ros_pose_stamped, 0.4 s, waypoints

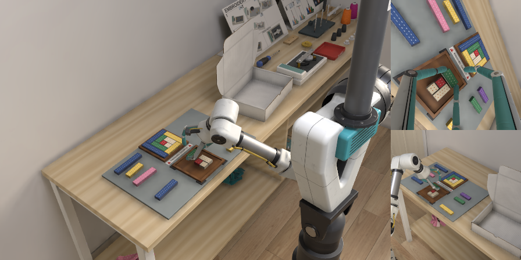R 576 -24 65, 56 7 -82, 51 -81 29, 53, tips 0 -33 200, 26 15 199, -29 18 200. Base. Camera -324 711 1094, 59 -50 -63, -68 -73 -6
pose: {position: {x: 0.5765, y: -0.0243, z: 0.0653}, orientation: {x: 0.906, y: 0.303, z: 0.290, w: 0.061}}
gripper: {position: 0.0528}
thumb: {thumb_x: 0.0000, thumb_y: -0.0334, thumb_z: 0.1997}
index: {index_x: 0.0263, index_y: 0.0153, index_z: 0.1992}
middle: {middle_x: -0.0293, middle_y: 0.0182, middle_z: 0.1996}
base: {forward: 0.0000, left: 0.0000, turn_left: 0.000}

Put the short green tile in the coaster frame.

pose: {position: {x: 0.5840, y: -0.0375, z: 0.0457}, orientation: {x: 0.905, y: 0.304, z: 0.291, w: 0.061}}
gripper: {position: 0.0381}
thumb: {thumb_x: 0.0000, thumb_y: -0.0304, thumb_z: 0.1989}
index: {index_x: 0.0262, index_y: 0.0151, index_z: 0.1992}
middle: {middle_x: -0.0265, middle_y: 0.0152, middle_z: 0.1990}
base: {forward: 0.0000, left: 0.0001, turn_left: 0.000}
